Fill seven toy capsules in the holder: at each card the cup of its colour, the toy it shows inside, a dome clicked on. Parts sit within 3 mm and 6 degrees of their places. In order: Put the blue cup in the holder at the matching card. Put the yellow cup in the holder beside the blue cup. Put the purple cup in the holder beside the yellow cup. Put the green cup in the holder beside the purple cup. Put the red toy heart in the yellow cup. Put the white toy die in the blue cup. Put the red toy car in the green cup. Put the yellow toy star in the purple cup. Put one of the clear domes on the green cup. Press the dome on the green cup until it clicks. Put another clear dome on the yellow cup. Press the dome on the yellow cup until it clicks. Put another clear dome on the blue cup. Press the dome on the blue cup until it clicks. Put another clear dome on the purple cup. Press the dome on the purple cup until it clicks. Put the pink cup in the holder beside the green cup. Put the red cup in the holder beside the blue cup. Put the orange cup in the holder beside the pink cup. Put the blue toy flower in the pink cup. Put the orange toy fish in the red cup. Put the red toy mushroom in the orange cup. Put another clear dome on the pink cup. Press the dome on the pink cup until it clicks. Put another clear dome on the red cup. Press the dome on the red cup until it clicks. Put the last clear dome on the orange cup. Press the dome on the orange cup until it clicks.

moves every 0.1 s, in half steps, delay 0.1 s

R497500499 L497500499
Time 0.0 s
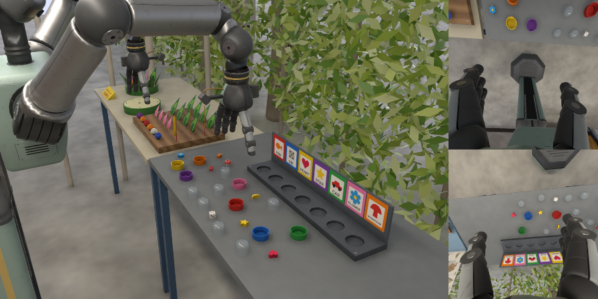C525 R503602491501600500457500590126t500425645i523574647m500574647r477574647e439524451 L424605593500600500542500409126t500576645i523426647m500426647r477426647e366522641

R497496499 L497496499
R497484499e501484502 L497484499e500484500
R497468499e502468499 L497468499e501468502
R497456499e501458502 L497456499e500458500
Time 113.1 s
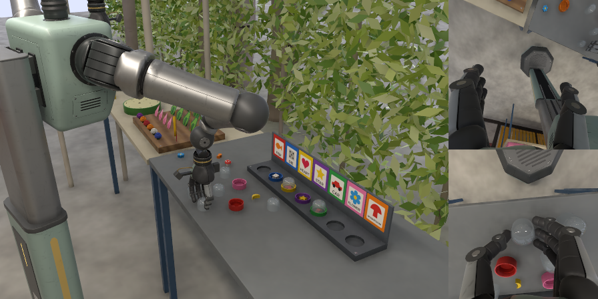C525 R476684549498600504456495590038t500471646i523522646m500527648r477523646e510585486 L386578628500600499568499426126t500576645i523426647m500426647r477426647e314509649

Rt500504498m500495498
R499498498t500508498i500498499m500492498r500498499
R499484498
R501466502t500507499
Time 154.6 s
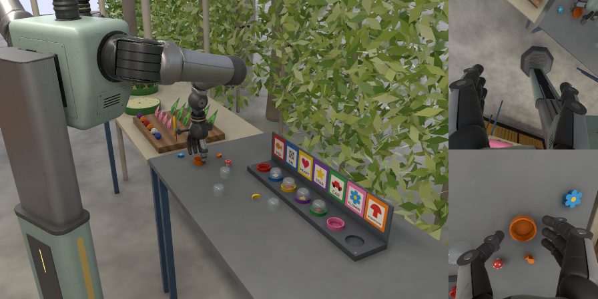C525 R469682632498600504457495590065t500457645i523540646m500540646r477540646e501582569 L374578627500600499582499443126t500576645i523426647m500426647r477426647e299509631

R501510497t500511500i500489500m500489500r500489500
Rt500512500i500488500m500488500r500488500
Rt500501500i500499500m500499500r500500501
Rt500503499i500501500m500499499r500501500
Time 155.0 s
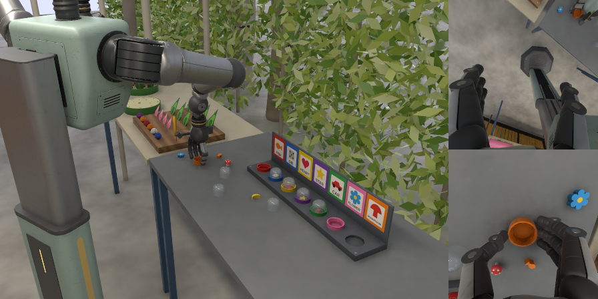C525 R469685632498600504457495590047t500466645i523529646m500531647r477529646e500583569 L374578627500600499582499443126t500576645i523426647m500426647r477426647e299509631

Rt500506499i500501500m500496499r500501500
Rt500507498i500498499r500498499
R499496498t500508499i500496499m500493499r500496499
R499482498m500492499
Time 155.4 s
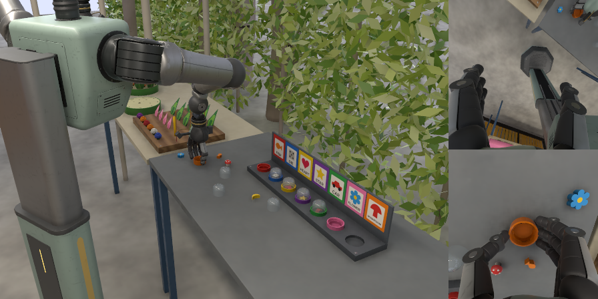C525 R469684632498600504457495590047t500468644i523529646m500532647r477529646e500583569 L374578627500600499582499443126t500576645i523426647m500426647r477426647e299509631

R502462496i500497500m500491499r500497500
R513438484t500507499m500490498
R527422469i500498500r500498500
R546430450e557452452
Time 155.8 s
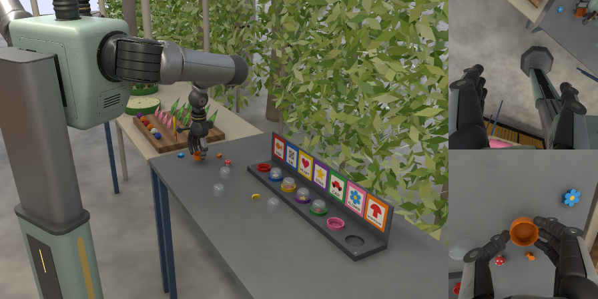C525 R470676631498600504457495590046t500469644i523526646m500532647r477526646e504579568 L374578628500600499582499443126t500576645i523426647m500426647r477426647e299509631

R560450432e562444438
R567472421e560458425
R569486417e555474417
R572496415
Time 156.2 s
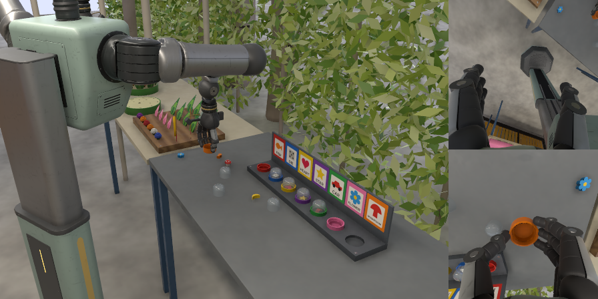C525 R482665617498600505457495590046t500469645i523525646m500532647r477525646e517569554 L374578627500600499582499443126t500576645i523426647m500426647r477426647e299509631

R571498416
R572500415
R572500417
R572500415e522488405
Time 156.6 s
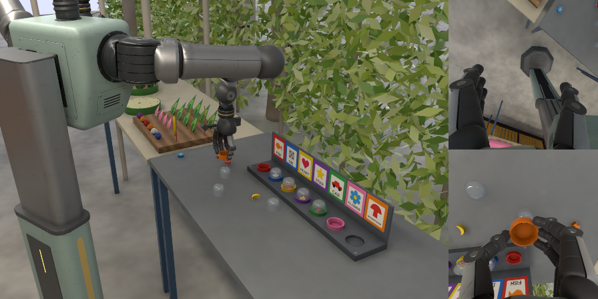C525 R498664599498600505457495590046t500469645i523525646m500532647r477525646e526567533 L374578627500600499582499443126t500576645i523426647m500426647r477426647e299509631

R571500416e516482407
R571500416
R571500416
R572498417
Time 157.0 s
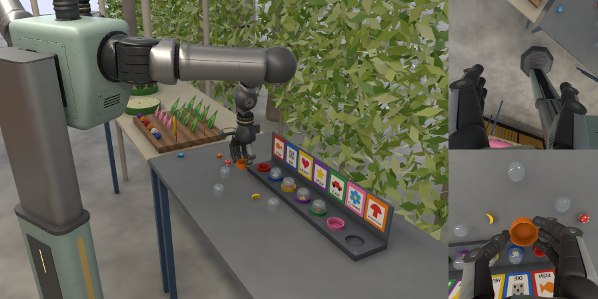C525 R514664580498600504457495590046t500469645i523525646m500532647r477525646e530564512 L374578627500600499582499443126t500576645i523426647m500426647r477426647e299509631

R571500416
R571500416499500498500
R571500416
R569500417
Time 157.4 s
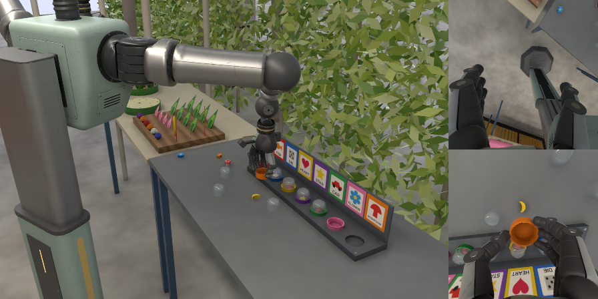C525 R530664562498600505457495590045t500469645i523525646m500532647r477525646e528563492 L374578627500600499582499443126t500576645i523426647m500426647r477426647e299509631

R571500416
R571500416
R570500414
R570498414
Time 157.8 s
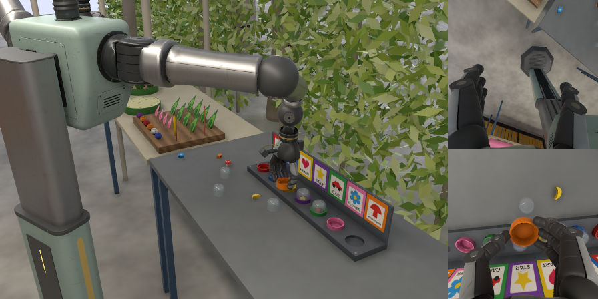C525 R545664544498600505457495590045t500469645i523525646m500532647r477525646e525562478 L374578627500600499582499443126t500576645i523426647m500426647r477426647e299509631

R571498416
R570500418
R570500418
R571500416
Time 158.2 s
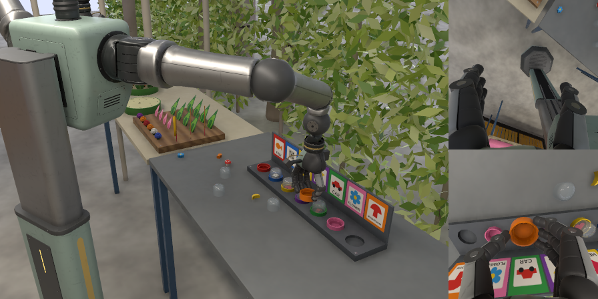C525 R561664526498600505457495590045t500469645i523525646m500532647r477525646e521561471 L374578627500600499582499443126t500576645i523426647m500426647r477426647e299509631

R569502417
R569506417
R566512419
R560522428
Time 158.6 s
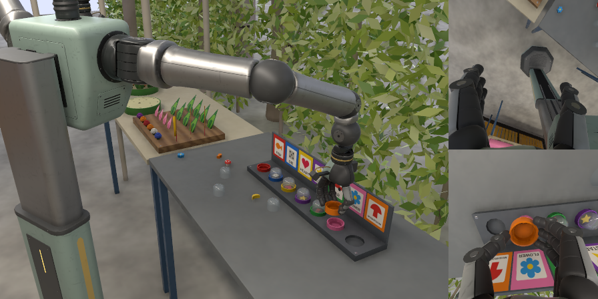C525 R577665507498600505457495590045t500469645i523525646m500532647r477525646e521562470 L374578627500600499582499443126t500576645i523426647m500426647r477426647e299509631

R549532440e518514541
R530532463
R515524483
hold
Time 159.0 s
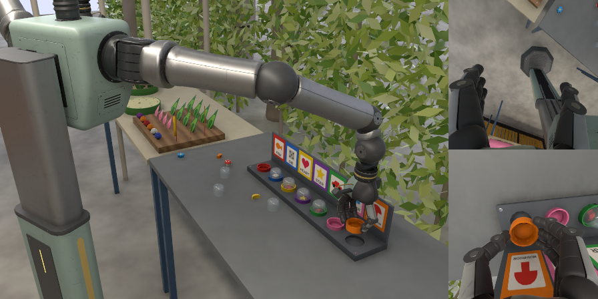C525 R588671495498600505457494590045t500469645i523525646m500532647r477525646e524565478 L374578627500600499582499443126t500576645i523426647m500426647r477426647e299509631

hold
R497500499
hold
hold
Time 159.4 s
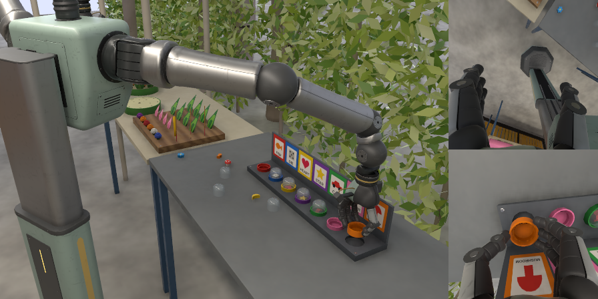C525 R588673494498600505457495590045t500469645i523525646m500532647r477525646e525566479 L374578627500600499582499443126t500576645i523426647m500426647r477426647e299509631

hold
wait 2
R497510499
R497522502
R497532502
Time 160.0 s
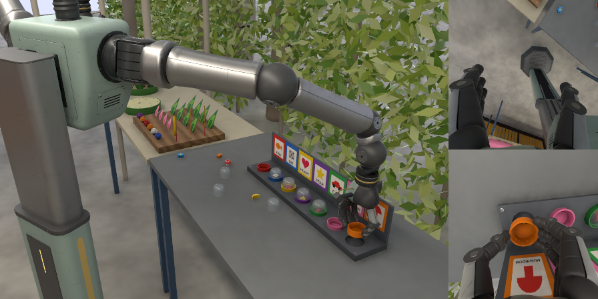C525 R588674494498600505457495590045t500469645i523525646m500532647r477525646e525566479 L374578627500600499582499443126t500576645i523426647m500426647r477426647e299509631

R497536499t500506499m500492499
R499530498t500502500m500497500
R499518498t500499500i500501500m500501500r500501500
R498508501
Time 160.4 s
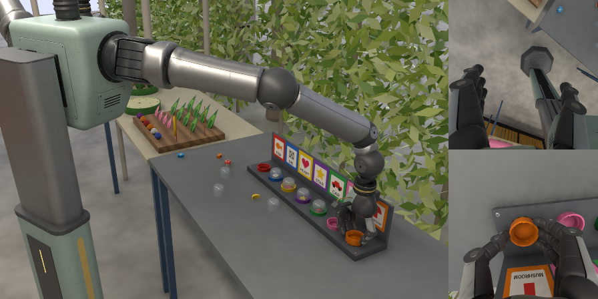C525 R588681495498600504457495590046t500469645i523525646m500532647r477525646e525570483 L374578627500600499582499443126t500576645i523426647m500426647r477426647e299509631

R497502502t500499500i500502500m500501500r500502500
Rt500499500i500502500m500501500r500502500
Rt500497500i500504500m500503500r500504500
R498500501t500493500i500509501m500506500r500509501
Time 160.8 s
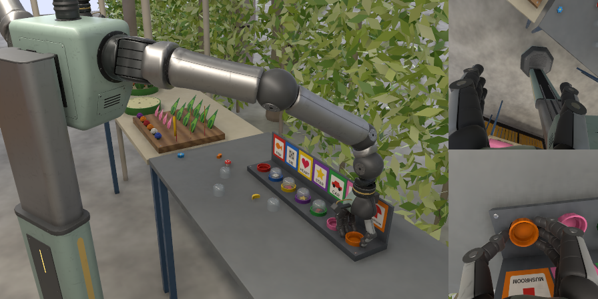C525 R588682495498600504457495590049t500467645i523527646m500534647r477527646e525570483 L374578627500600499582499443126t500576645i523426647m500426647r477426647e299509631

Rt500493500i500509501r500509501
Rm500503500
Rt500496500i500504500m500500499
R499496498t500499500m500498500r500502500
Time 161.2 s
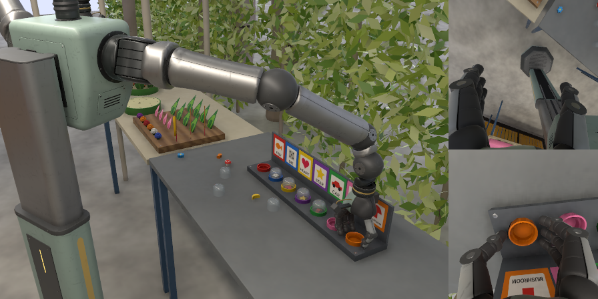C525 R588682495498600505457495590060t500461645i523535647m500539647r477536647e525570483 L374578627500600499582499443126t500576645i523426647m500426647r477426647e299509631

R497482499
R495462503t500502500i500498500r500498500
R481444518t500505500i500494500m500496500r500494500
R461434536t500509500i500491500m500492500r500491500
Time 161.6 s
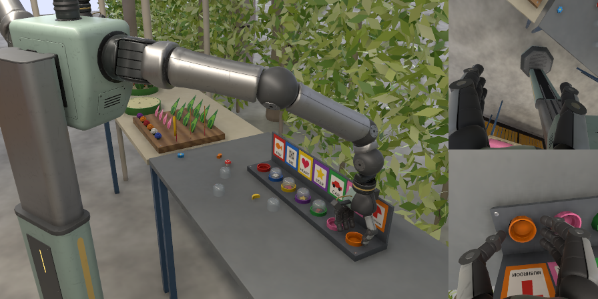C525 R588678496498600505457495590059t500460645i523537647m500537647r477537647e525568481 L374578627500600499582499443126t500576645i523426647m500426647r477426647e299509631

R444444557t500511500i500495500m500490500r500495500
R433466572t500505500i500495500m500495500r500494500
R427484578t500505500i500496500m500495500
R426494579501498502500t500503499m500498499r500497499
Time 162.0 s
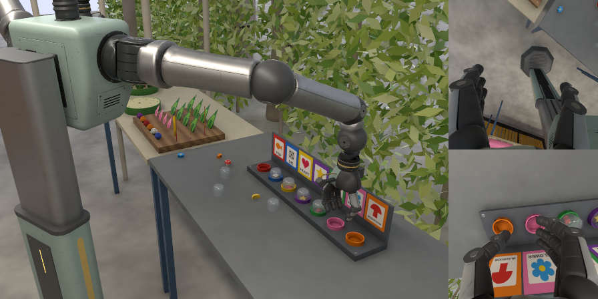C525 R577667507499600504457495590042t500469645i523530647m500529647r477530647e521562470 L374578627500600499582499443126t500576645i523426647m500426647r477426647e299508631

R426498579t500501500i500499500m500498500r500498500
R426500579t500502500i500499500m500499500
R425500578t500504499i500498499m500497499r500497499
R424500581t500501500i500499500m500499500r500499500
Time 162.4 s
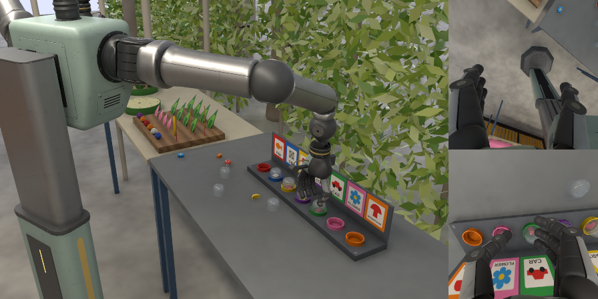C525 R561666525498600504456495590039t500471645i523527647m500527647r477526647e521562470 L374578627500600499582499443126t500576645i523426647m500426647r477426647e299508631

R424502581r500501500e516500535
R426502579e519496543
R426500579r500501500e517500546
R426500579
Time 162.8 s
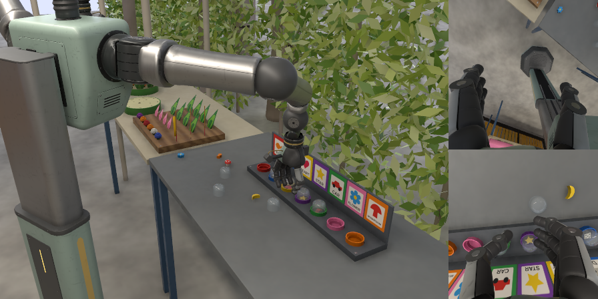C525 R545666543498600505456495590036t500472645i523526647m500526647r477526647e524562477 L374578627500600499582499443126t500576645i523426647m500426647r477426647e299508631

R425500578
R425500578500498500500
R424500581
R426500579
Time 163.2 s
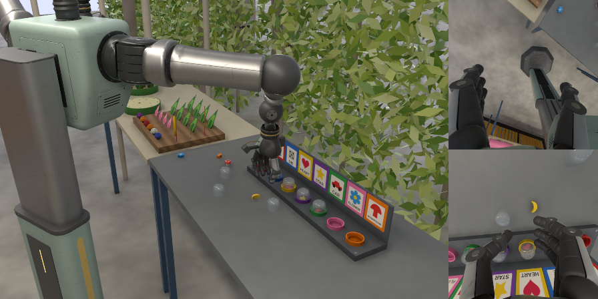C525 R528666560498600504456495590036t500472645i523526647m500526647r477526646e528564491 L374578627500600499582499443126t500576645i523426647m500426647r477426647e299508631

R424500581e507506589
R426500579
R424500581
R423502579
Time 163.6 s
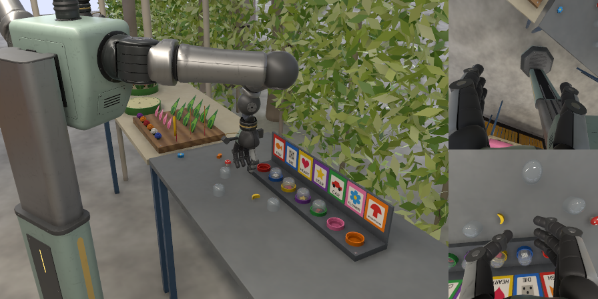C525 R512666578498600504456496589036t500472645i523526647m500526647r477526646e530566510 L374578627500600499582499443126t500576645i523426647m500426647r477426647e299508631

R425500578
R426500577501498502500e478510595
R425500578e471506597
R425500578e466504593
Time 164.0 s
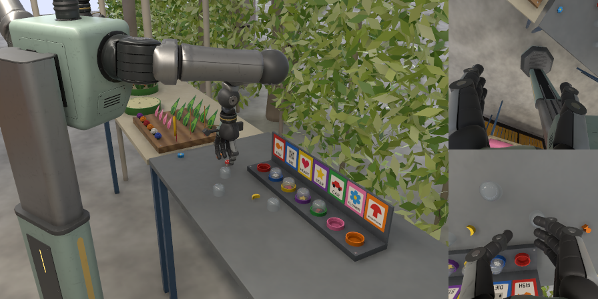C525 R496666596498600504455495589036t500472645i523526647m500526647r477526646e526569531 L374578627500600499582499443126t500576645i523426647m500426647r477426647e299508631

R426498579
R426498579
R425502578
R426502577
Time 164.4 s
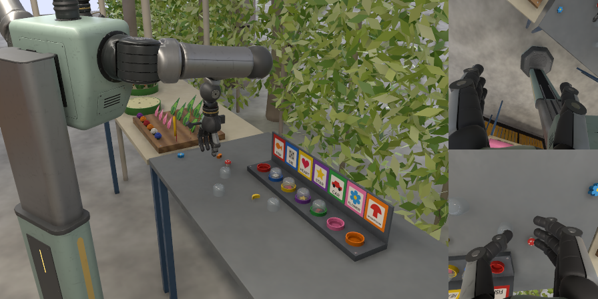C525 R480666614498600504455496589036t500472645i523526647m500526647r477526646e517570553 L374578627500600499582499443126t500576645i523426647m500426647r477426647e299508631

R425502578
R426504577
R426508577e420506574
R427514574e415504567
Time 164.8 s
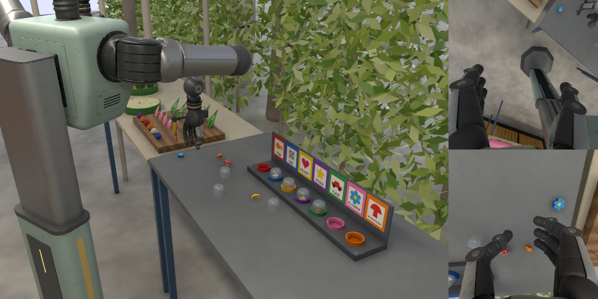C525 R464667631498600504455496589036t500472645i523526647m500526647r477526646e503573571 L374578627500600499582499443126t500576645i523426647m500426647r477426647e299508631

R437526564
R448536552
R470536530502498499500
R488528511
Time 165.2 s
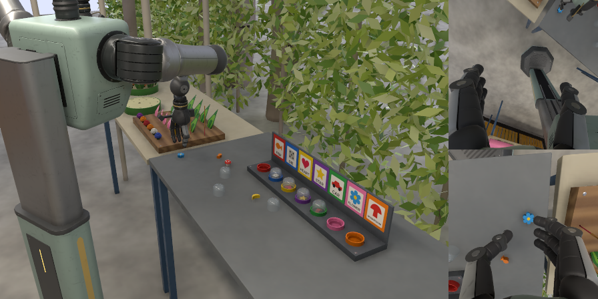C525 R450672646498600504455496589036t500472645i523526647m500526647r477526646e484576584 L374578628500600499582499443126t500576645i523426647m500426647r477426647e299508631

R500514500
hold
R501500497
hold
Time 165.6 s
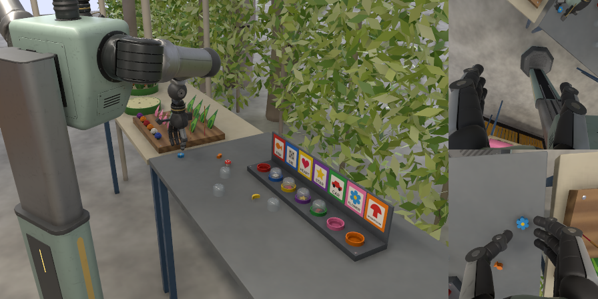C525 R448676648498600504454496589036t500472645i523526647m500526647r477526646e481578585 L374578627500600499582499443126t500576645i523426647m500426647r477426647e299509631

hold
hold
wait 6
R501512497
R501526497501498502500t500502500i500498500m500498500r500499500
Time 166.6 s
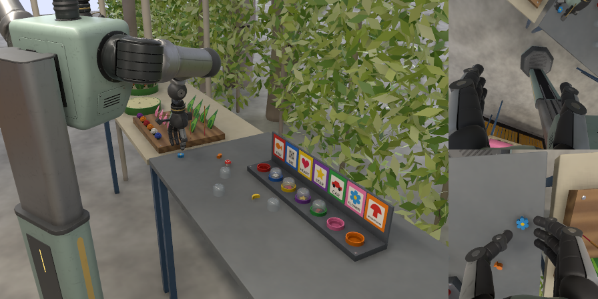C525 R448676648498600504454495589036t500472645i523526647m500526647r477526646e481578585 L374578627500600499582499443126t500576645i523426647m500426647r477426647e299509631

R501538497501496502500t500501500i500499500
R502542499500496500500t500501500m500499500
R499534498t500502500i500499500m500499500r500498500
R499522498i500497500m500497500r500497500
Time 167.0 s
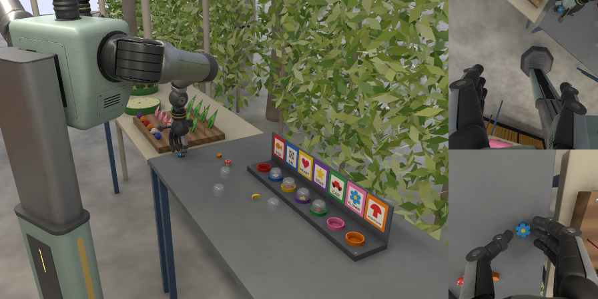C525 R448684648497600504452495588034t500473645i523525647m500525647r477525646e479582585 L374578627500600499582499443126t500576645i523426647m500426647r477426647e299509631

R501512497t500506500i500494500m500494500r500494500
Rt500508500i500491500m500491500r500492500
Rt500509500i500495500m500495500r500495500
Rt500499500i500495500m500499500r500495500
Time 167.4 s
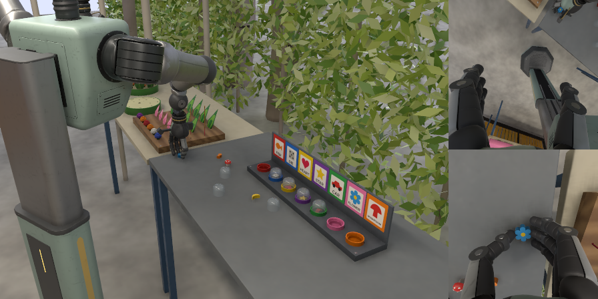C525 R448686648497600504452495588024t500478645i523518647m500520647r477519647e477584585 L374578627500600499582499443126t500576645i523426647m500426647r477426647e299509631

Rt500501500i500499500m500498499r500500501
Rt500502499m500495499r500499500
Rm500496499
Rt500504499i500499500
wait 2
R501482497
R502462496
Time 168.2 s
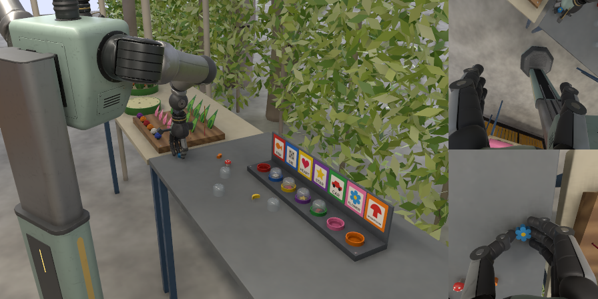C525 R448686648497600504452495588024t500479645i523516647m500520647r477517647e477584585 L374578627500600499582499443126t500576645i523426647m500426647r477426647e299509631

R514438488
R525424473e558452482
R543430454e575454468
R559450438e584468450
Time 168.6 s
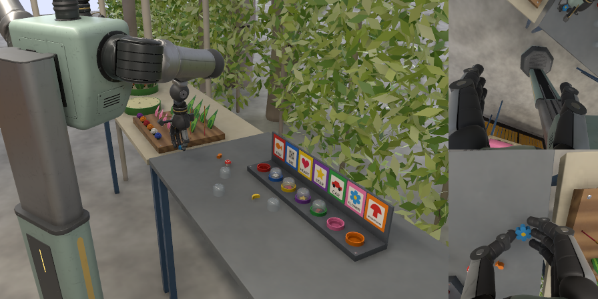C525 R451674645498600505452495588024t500479645i523515647m500520647r477517647e486577582 L374578628500600499582499443126t500576645i523426647m500426647r477426647e299509631

R570470428e583480441
R575482425
R574494423
R574498423
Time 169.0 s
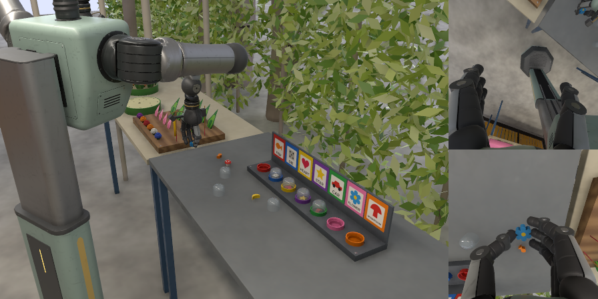C525 R465666630498600505452495588024t500479645i523515647m500520647r477517647e504572569 L374578627500600499582499443126t500576645i523426647m500426647r477426647e299509631

R574500421
R575500422e556488419
R574500423e549486419
R574500423e544488412
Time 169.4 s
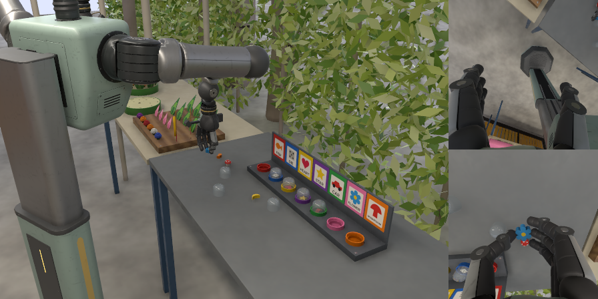C525 R482666614497600505452495588024t500479645i523515647m500520647r477517647e518570551 L374578627500600499582499443126t500576645i523426647m500426647r477426647e299509631

R574500423e537492412
R575500422e531490411
R574500423e525488413
R574500423e520488412
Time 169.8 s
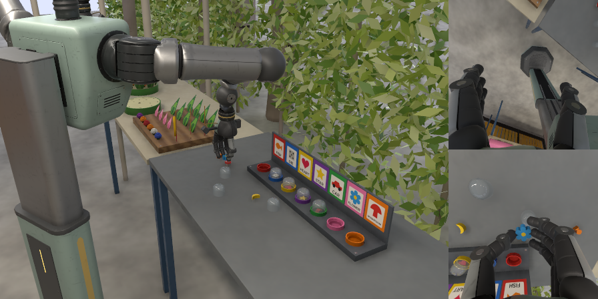C525 R498666597497600504452495588024t500479645i523515647m500520647r477517647e527568531 L374578627500600499582499443126t500576645i523426647m500426647r477426647e299509631

R573500422499500498500
R573500422
R575500422
R575500422
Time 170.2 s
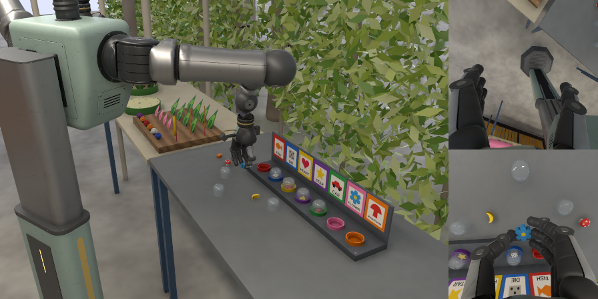C525 R514666580498600504452495588024t500479645i523515647m500520647r477517647e530565512 L374578627500600499582499443126t500576645i523426647m500426647r477426647e299509631

R572500424
R571500423
R573498422
R574498421e488486440
